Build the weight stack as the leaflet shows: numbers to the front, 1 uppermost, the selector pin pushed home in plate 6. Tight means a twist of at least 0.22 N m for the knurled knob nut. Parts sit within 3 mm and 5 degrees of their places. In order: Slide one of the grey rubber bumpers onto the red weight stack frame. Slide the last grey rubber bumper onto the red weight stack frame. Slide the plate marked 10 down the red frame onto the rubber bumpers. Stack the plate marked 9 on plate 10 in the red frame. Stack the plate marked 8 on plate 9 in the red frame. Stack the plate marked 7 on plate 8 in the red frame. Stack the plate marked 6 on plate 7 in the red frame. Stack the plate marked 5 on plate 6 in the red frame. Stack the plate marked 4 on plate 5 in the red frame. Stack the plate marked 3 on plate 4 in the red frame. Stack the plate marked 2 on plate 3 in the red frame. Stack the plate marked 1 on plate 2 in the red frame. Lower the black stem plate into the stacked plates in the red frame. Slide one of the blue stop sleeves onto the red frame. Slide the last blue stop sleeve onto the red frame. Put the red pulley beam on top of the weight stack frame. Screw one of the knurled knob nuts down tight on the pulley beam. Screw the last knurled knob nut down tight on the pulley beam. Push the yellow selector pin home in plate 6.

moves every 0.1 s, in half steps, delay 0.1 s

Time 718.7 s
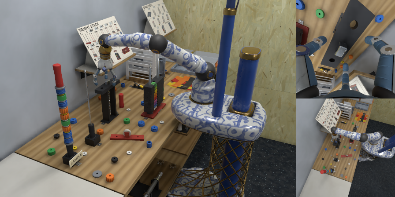C527 R437678639494600503410493544098t500443647i550529647m451528647e514607600

R500542502t500506500i492495500m508496500
R500536500t500496500i505503500m494503500
R500526500m495503500
R500516500
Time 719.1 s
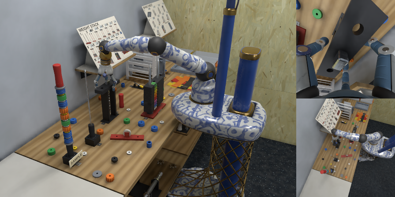C527 R437687639494600503410493544090t500446647i545526647m455526647e512610599

R500508500
hold
R500500500
hold
Rt500504500i498499500m502499500
Rt500509500i494497500m507496500
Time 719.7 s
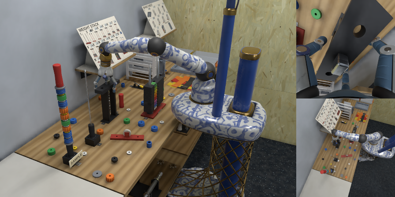C527 R437689639494600503410493544097t500443647i549528647m451528647e512610599

Rt500512500i490495500m510494500
Ri490495500m510494500
Rt500510500i490494500m510494500
Rt500512500i490494500m510494500
